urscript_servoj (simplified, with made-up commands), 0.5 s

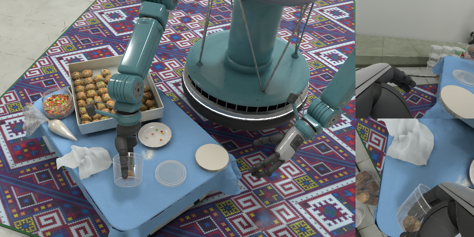R joints 36 0 2 58 12 -46 151, 614 -227 86, 81 30 -50, -47 -17 -87, 28, tips 15 25 125, 21 68 126, 4 69 126. L joints 31 18 -63 41 22 29 65, 420 87 38, 3 -76 -65, -100 -4 0, 92, tips 15 7 124, 21 -100 125, 4 -100 125. Torso joints 24. Camera 1102 39 851, -67 -18 -72, -28 96 2
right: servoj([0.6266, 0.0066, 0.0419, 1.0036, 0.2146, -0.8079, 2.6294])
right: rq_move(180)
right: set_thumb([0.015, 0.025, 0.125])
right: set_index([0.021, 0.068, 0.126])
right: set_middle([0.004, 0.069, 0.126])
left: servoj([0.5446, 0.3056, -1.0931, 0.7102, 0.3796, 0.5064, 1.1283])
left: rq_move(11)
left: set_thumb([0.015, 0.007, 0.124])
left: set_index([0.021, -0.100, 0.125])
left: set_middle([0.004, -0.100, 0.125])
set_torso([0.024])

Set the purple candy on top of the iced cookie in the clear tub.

right: servoj([0.6115, -0.0248, 0.0798, 0.9406, 0.1001, -0.5636, 2.8978])
right: rq_move(219)
right: set_thumb([0.015, 0.032, 0.124])
right: set_index([0.021, 0.064, 0.124])
right: set_middle([0.004, 0.066, 0.125])
left: rq_move(12)
